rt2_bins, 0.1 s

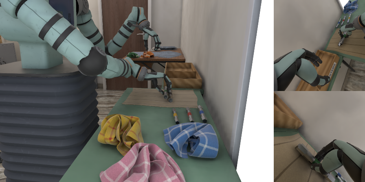R 481 104 30, 50 0 -86, 86 1 50, 11, tips 12 23 104, 16 46 105, 4 47 105. L 394 348 192, 0 0 -100, -90 43 0, 39, tips 13 -13 104, 18 -66 105, 4 -65 105. Base. Camera 482 -786 297, -14 95 -29, 99 14 -1

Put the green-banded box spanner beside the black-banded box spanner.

0 128 128 127 128 128 128 255 128 128 128 128 128 128 128 128 128 128 128 128 128 128 128 131 128 128 128 128 128 128 128 128 128 128 128 128
